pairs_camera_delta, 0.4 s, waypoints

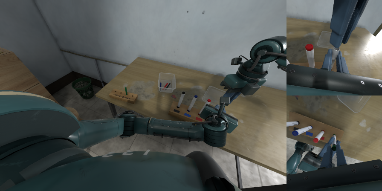R 343 22 436, 0 70 72, 99 -9 9, 12. L 343 59 476, 62 -27 74, 75 48 -46, 13. Base. Camera 496, 0 -70 -72

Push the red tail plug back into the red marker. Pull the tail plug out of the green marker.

R: position x=+0 y=-11 z=-11 rotation rx=+0.0 ry=+0.3 rz=+0.1 grip=-12 | L: position x=+0 y=+0 z=+0 rotation rx=+0.1 ry=+0.1 rz=+0.2 grip=-13 | base forward=+0 left=+0 turn_left=+0.0
